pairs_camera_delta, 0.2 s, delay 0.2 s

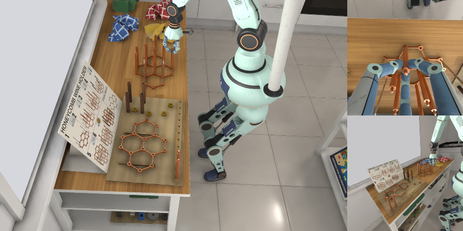R -4 -356 1723, -5 66 75, -50 63 -59, 12, tips 0 -13 146, 12 7 146, -12 8 147. Base. Camera 1189, 6 -66 -75

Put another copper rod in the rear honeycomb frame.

position x=+2 y=-15 z=-26 grip=+29 thumb thumb_x=+0 thumb_y=-15 thumb_z=+0 index index_x=+12 index_y=+7 index_z=+0 middle middle_x=-13 middle_y=+7 middle_z=+0
